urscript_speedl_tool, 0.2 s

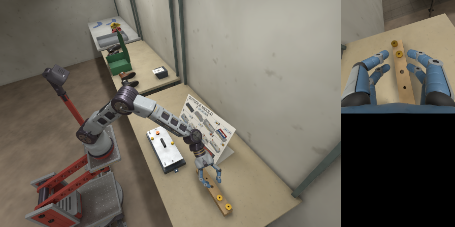R 119 896 400, 34 68 -65, -94 20 -28, 39, tips 18 -27 146, 18 28 147, -18 28 147, -18 -28 147. Base. Camera 1035, -8 69 72, 99 11 0

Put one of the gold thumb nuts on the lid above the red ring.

speedl(in_tool([0.041, -0.033, 0.212, 0.54, 0.34, -1.23]), a=5)
rq_move(176)
set_thumb([0.000, 0.000, 0.000])
set_index([0.000, 0.000, 0.000])
set_middle([0.000, 0.000, 0.000])
set_ring([0.000, 0.000, 0.000])
set_base([0.000, 0.000, 0.00])
